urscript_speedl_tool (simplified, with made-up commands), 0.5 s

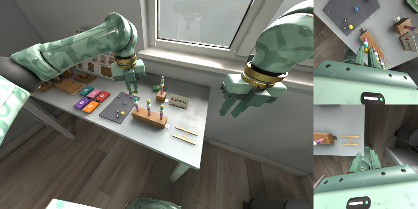R 230 263 204, -1 100 0, 99 0 -14, 26. L -101 294 344, 0 100 1, 96 0 29, 14. Base. Camera 475, 0 74 67, 100 0 0

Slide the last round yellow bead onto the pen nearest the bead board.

right: speedl(in_tool([0.000, 0.000, 0.000, 0.00, 0.00, 0.00]), a=5)
right: rq_move(194)
left: speedl(in_tool([-0.016, 0.000, 0.011, 0.00, 0.00, 0.00]), a=5)
left: rq_move(232)
set_base([0.000, 0.000, 0.000])
